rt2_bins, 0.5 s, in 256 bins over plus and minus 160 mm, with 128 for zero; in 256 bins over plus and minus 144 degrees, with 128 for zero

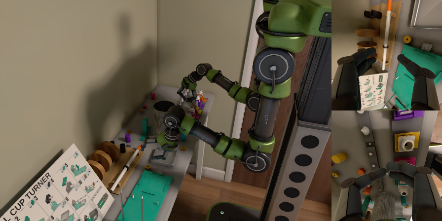R 475 -353 896, 10 0 -100, -99 3 -10, 1, tips 0 -9 129, 12 7 130, -12 11 132. L 506 202 929, 71 0 -71, -71 0 -71, 47, tips 0 33 145, 12 -31 147, -12 -31 147. Base. Camera 157 1104 1751, 25 -81 -53, -95 -30 2

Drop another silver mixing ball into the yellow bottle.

0 103 104 116 128 128 124 255 128 128 128 128 128 128 128 128 128 128 128 128 128 128 128 159 128 128 128 128 128 128 128 128 128 128 128 128
